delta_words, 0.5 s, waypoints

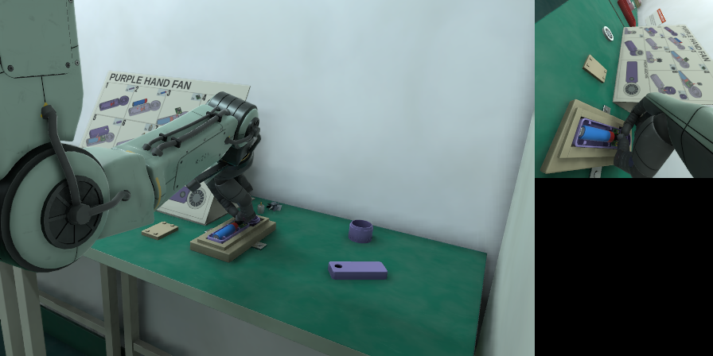R -33 327 779, 42 89 21, -52 4 85, 0, tips 22 41 129, 26 65 131, 8 54 79, -13 51 70. Camera 368, 2 30 95, 100 -5 0

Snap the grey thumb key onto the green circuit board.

R down 13 near 1t502514492i502487491m500500498r500501498
